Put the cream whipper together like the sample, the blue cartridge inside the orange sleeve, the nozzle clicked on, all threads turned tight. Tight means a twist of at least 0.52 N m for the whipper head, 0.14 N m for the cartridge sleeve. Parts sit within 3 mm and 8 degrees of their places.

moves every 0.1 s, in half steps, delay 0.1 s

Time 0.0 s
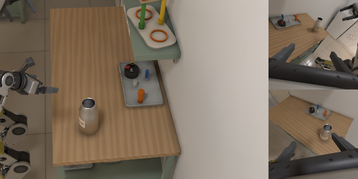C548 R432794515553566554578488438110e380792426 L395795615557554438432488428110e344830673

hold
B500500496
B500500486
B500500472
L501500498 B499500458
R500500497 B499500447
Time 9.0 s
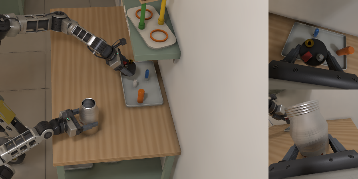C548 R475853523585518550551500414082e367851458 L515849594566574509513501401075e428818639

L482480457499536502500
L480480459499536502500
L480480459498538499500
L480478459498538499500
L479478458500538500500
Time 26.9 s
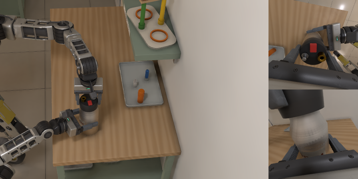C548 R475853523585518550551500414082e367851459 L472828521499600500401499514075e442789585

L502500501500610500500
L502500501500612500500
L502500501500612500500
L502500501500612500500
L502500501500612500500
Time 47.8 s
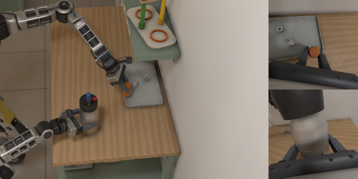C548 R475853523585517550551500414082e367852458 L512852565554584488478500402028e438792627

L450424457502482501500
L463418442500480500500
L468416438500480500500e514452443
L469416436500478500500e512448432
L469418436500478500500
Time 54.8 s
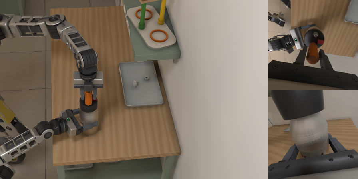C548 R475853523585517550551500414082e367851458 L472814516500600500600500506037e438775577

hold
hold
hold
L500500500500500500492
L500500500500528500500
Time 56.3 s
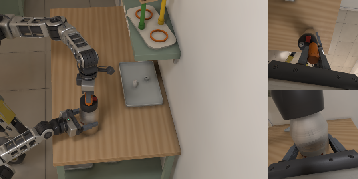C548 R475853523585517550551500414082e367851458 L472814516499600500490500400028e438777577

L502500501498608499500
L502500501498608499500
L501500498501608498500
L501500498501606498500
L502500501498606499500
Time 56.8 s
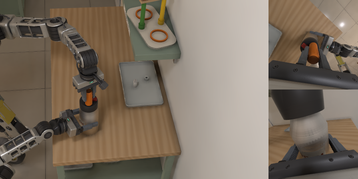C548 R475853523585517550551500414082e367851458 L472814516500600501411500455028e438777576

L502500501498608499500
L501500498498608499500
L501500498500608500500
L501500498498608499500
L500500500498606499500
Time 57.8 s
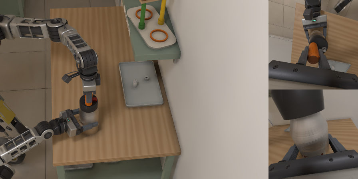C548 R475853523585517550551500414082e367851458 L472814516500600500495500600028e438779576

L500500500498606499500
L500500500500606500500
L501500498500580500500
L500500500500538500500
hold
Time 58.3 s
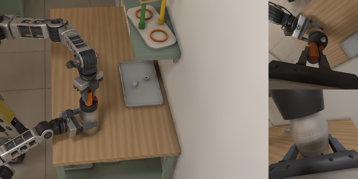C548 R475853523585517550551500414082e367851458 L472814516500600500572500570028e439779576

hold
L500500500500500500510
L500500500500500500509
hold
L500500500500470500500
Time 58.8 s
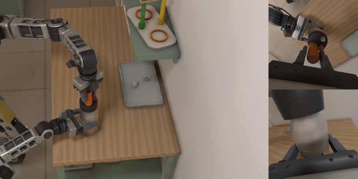C548 R475853523585517550551500414082e367851459 L472814516500600500573500569037e439779576

L500500500500426500500
L500500500500398500500
L500500500500390500500
L500500500500388500500
L500500500500388500500
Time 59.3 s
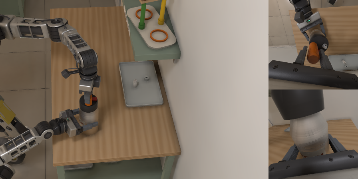C548 R475853523585517550551500414082e367851459 L472814516500600500494500600037e439779576

L500500500500388500500
L501500498500388500500
L501500498500390500500
L500500500500390500500
L499500502500388500500
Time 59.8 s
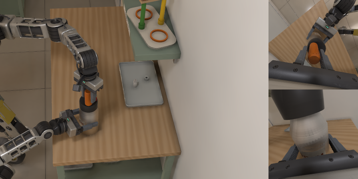C548 R475853523585517550551500414082e367851459 L472814515500600500417500555037e438778576

L502500501500388500500
L500500500500388500500
L500500500500388500500
L500500500501390498500
L500500500501390498500
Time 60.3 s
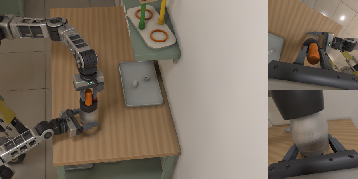C548 R475853523585517550551500414082e367851458 L472814516500600500410500456037e438778576

L500500500500388500500
L500500500500388500500
L500500500500388500500
L500500500500388500500
L500500500500388500500
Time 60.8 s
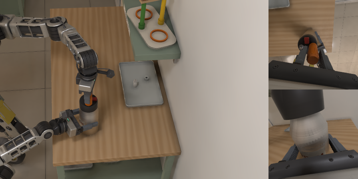C548 R475853523585517550551500414082e367851458 L472814516500600500503500400037e438777576

L500500500500390500500
L500500500500390500500
L500500500500388500500
L500500500500388500500
L500500500500390500500
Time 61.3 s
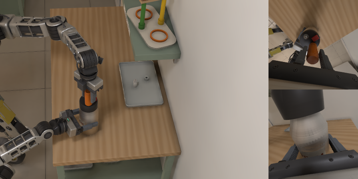C548 R475853523585517550551500414082e367851458 L472814516500600500582500443037e438777577

L500500500500418500500
L500500500500462500500
L500500500500490500500
hold
L500500500500500500485
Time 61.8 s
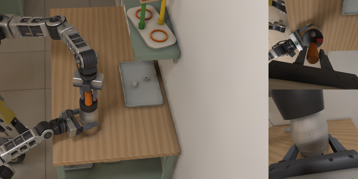C548 R475853523585517550551500414082e367851458 L472814516500600500599500487037e438776577

hold
L502500501
hold
L500500500500502500492
L500500500500530500500
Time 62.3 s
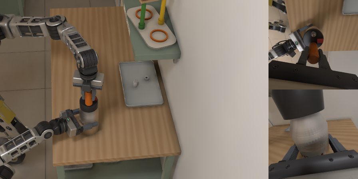C548 R475853523585517550551500414082e367851458 L472814516500600500599500487028e438776577

L500500500500574500500
L500500500500602500500
L500500500500610500500
L500500500501610498500
L500500500501612498500
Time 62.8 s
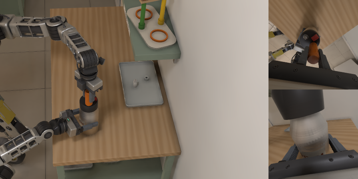C548 R475853523585517550551500414082e367851459 L472814516499600500562500422028e438777577

L502500501500612500500
L502500501500612500500
L502500501501612498500
L500500500500612497500
L500500500500612497500
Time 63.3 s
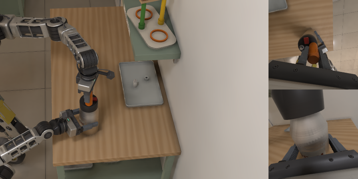C548 R475853523585517550551500414082e367851459 L472814516499600500464500407028e438778576

L503500500500612500500
L503500500500612500500
L501500498500610497500
L500500500498610499500
L501500498498612499500
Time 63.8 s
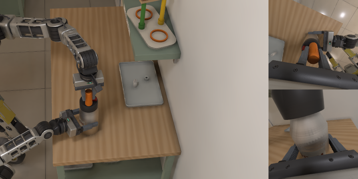C548 R475853523585517550551500414082e367851459 L472815516500600500401500483028e438778576

L501500498498612499500
L501500498498612499500
L501500498498612499500
L501500498498612499500
L501500498498612499500
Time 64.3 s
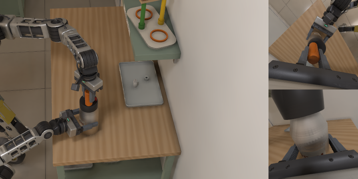C548 R475853523585517550551500414082e367851459 L472815516500600500435500576028e439779576

L500500500498612499500
L500500500500612500500
L501500498500612500500
L501500498500612500500
L500500500500610500500
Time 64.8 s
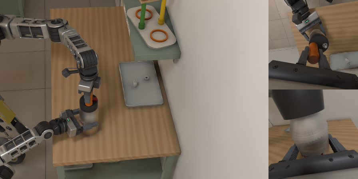C548 R475853523585517550551500414082e367851459 L472815516500600500543500590028e439779576

L500498500500582500500
L500498500500538500500
L500498500500510500500
hold
L500498500500500500510
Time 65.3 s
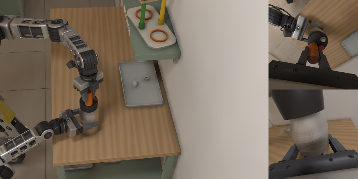C548 R475853523585517550551500414082e367851459 L472815516500600500573500568028e439780576

L500498500500500500509
hold
L500502500500470500500
L500502500500426500500
L499500502500398500500
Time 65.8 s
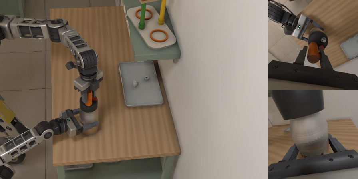C548 R475853523585517550551500414082e367851459 L472815515500600500561500579037e439779576

L499500502500390500500
L500500500500390500500
L500500500500390500500
L500500500500390500500
L500500500500388500500
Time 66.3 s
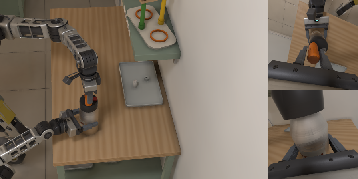C548 R475853523585517550551500414082e367851459 L472815516500600500465500594037e439779576

L501500498500388500500
L500500500500390500500
L500500500500390500500
L502500501500388500500
L500500500500388500500
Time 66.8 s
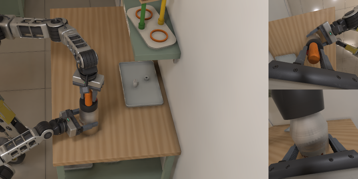C548 R475853523585517550551500414082e367851459 L472815516500600500402500518037e438779577

L500500500500390500500
L500500500500390500500
L500500500500388500500
L500500500500388500500
L500500500500390500500
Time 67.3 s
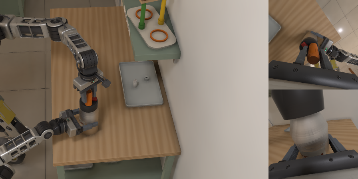C548 R475853523585517550551500414082e367851459 L472815516500600500434500425037e438778577

L500500500500390500500
L500500500502388501500
L500500500502388501500
L500500500500390500500
L500500500500390500500
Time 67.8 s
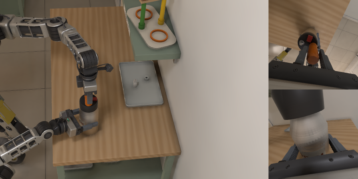C548 R475853523585517550551500414082e367851459 L472815516500600500541500409037e438777577

L500500500500390500500
L500500500500390500500
L500500500500388500500e497488505
L500500500500416500500
L500498500500462500500
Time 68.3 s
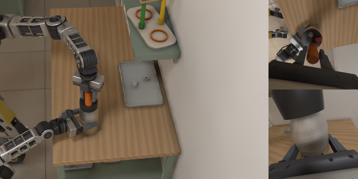C548 R475853523585517550551500414082e367851459 L472815516500600500597500476037e438776577

hold
L500500500
L500500500500500500485
hold
hold
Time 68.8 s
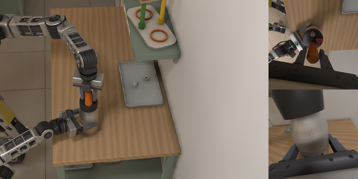C548 R475853523585517550551500414082e367851459 L472814516500600500599500484028e438775577

hold
hold
L500502500500530500492
L500502500500574500500
L500502500500602500500
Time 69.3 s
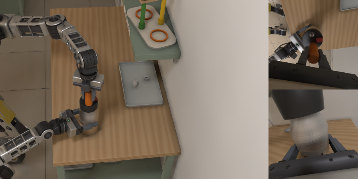C548 R475853523585517550551500414082e367851459 L472814516500600499592500460028e438776577

L500502500500610500500
L500502500501610498500
L502502501501610498500
L502502501501612498500
L502502501501612498500
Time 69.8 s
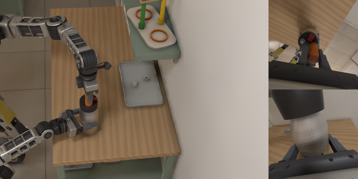C548 R475853523585517550551500414082e367851459 L472814516500600500524500403028e438777577

L502502501501610498500
L502502501501610498500
L503502500501612498500
L503502500501612498500
L503502500500610500500
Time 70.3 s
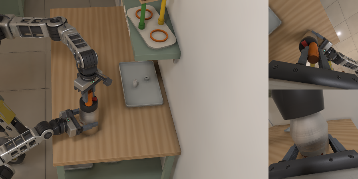C548 R475853523585517550551500414082e367851459 L472815516499600500422500438028e438778576

L502502501498610499500
L500502500500612497500
L500502500500612497500
L501502498500612500500
L503500500500610500500
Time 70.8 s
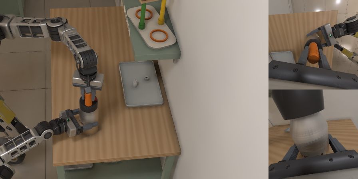C548 R475853523585517550551500414082e367852459 L472815516500600500403500525028e438778577

L501500498498610499500
L500500500498612499500
L501500498500612500500
L501500498500610500500
L500500500498610499500
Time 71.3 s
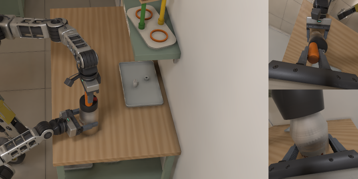C548 R475853523585517550551500414082e367851459 L472815516500600500482500598028e438779576

L500500500498612499500
L500500500500612500500
L501500498500610500500
L500500500500582500500
L500500500500538500500
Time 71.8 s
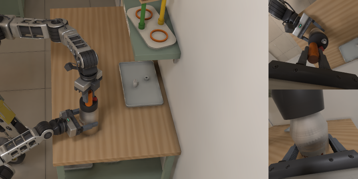C548 R475853523585517550551500414082e367851459 L472815516500600500566500575028e439779576

hold
hold
L500500500500500500510
L500500500500500500509
hold
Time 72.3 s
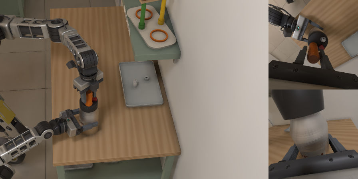C548 R475853523585517550551499414082e367851459 L472815516500600500573500569038e439779576

hold
L500500500500490500500
L500500500500452500500
L500500500500414500500
L500500500500396500500
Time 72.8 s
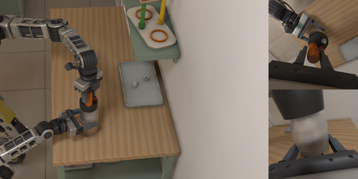C548 R475853523585517550551500414082e367851459 L472815516500600500554500584037e439779576

L500500500500392500500
L500500500500392500500
L500500500500392500500
L500500500500392500500
L500500500501392498500
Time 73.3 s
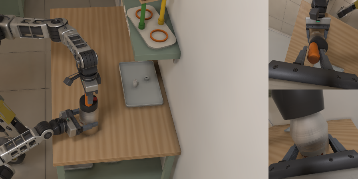C548 R475853523585517550551500414082e367851459 L472815516500600500459500591037e439779577

L500500500500392500500
L500500500500392500500
L502500501500392500500
L500500500500394500500
L500500500500394500500
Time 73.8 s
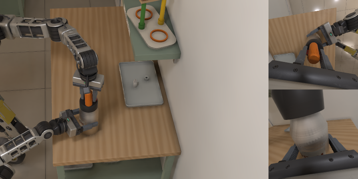C548 R475853523585517550551500414082e367851459 L472815516500600500400500504037e438778577

L500500500500392500500
L500500500500392500500
L500500500500392500500
L500500500500392500500
L500500500500392500500
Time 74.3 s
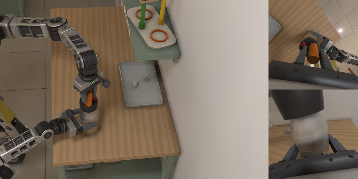C548 R475853523585517550551500414082e367851459 L472815516500600500435500424037e438778577

L500500500500392500500
L500500500500392500500
L500500500500392500500
L500500500500392500500
L500500500500392500500
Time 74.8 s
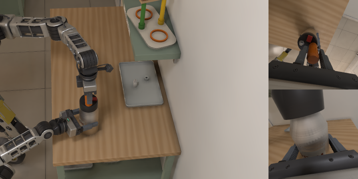C548 R475853523585517550551500414082e367851459 L472815516500600500529500404037e438777577

L500500500500394500500
L500500500500394500500
L500500500500392500500
L500500500500392500500
L500500500500402500500
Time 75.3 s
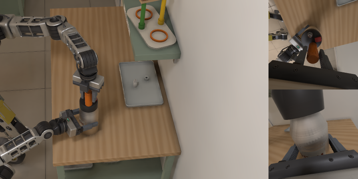C548 R475853523585517550551500414082e367851459 L472815516500600500596500473037e438776577

L500500500500442500500
L500500500500480500500
hold
hold
L500500500499500502485
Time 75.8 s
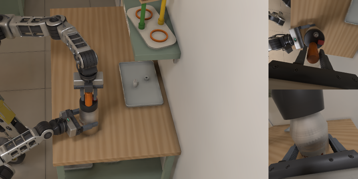C548 R475853523585517550551500414082e367851459 L472815516500600500600500509037e438776577

hold
L500500500500500500500
hold
L500500500500510500492
L500500500500544500500
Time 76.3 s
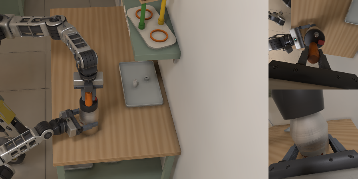C548 R475853523585517550551500414082e367851458 L472815516500600500600500508028e438776577

L500500500500576500500
L500500500500590500500
L500500500500594500500
L500500500500594500500
L500500500500594500500
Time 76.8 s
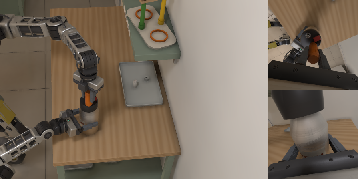C548 R475853523585517550551500414082e367851459 L472815516500600500574500433028e438777577

L502500501501594498500
L502500501501594498500
L502500501501594498500
L502500501501594498500
L500500500501594498500
